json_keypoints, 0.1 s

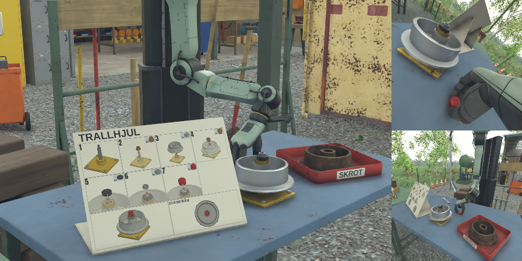R 403 132 19, 0 0 -100, 43 -90 0, 25, tips 20 34 149, 31 79 150, 9 77 150, -13 48 80. Base. Camera 2029 -529 614, -93 27 -25, 28 96 0
{"arm": {"points": [402.7, 132.3, 139.4, 393.0, 152.8, 19.5, 412.4, 111.9, 19.4], "thumb": [19.7, 33.7, 149.1], "index": [30.8, 78.7, 149.8], "middle": [8.6, 77.5, 149.9], "ring": [-13.3, 48.5, 80.2]}, "base": [0.0, 0.0, 0.000]}

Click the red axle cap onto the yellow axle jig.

{"arm": {"points": [402.8, 132.2, 139.2, 393.5, 151.9, 19.2, 412.1, 112.7, 19.2], "thumb": [19.6, 33.4, 148.0], "index": [30.8, 75.4, 149.8], "middle": [7.6, 77.9, 149.8], "ring": [-13.2, 47.9, 79.6]}}
